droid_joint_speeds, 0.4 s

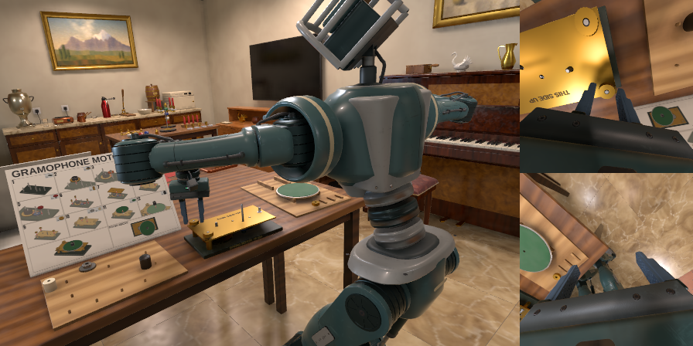R joints 115 99 -102 136 -83 102 -106, 268 -371 975, 0 0 -100, -58 -82 0, 101. L joints 88 66 -98 112 85 -81 -166, 414 302 872, 0 0 -100, 54 84 0, 37. Torso joints 362. Base. Camera -441 705 1272, 76 -59 -28, -63 -78 -6

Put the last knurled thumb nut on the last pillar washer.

[0.00, 0.00, 0.00, 0.00, 0.00, 0.00, 0.00, 0.08, 0.11, -0.15, 0.15, 0.16, 0.13, -0.21, 1.06, 0.61, 0.000, 0.000, 0.000, 0.000]
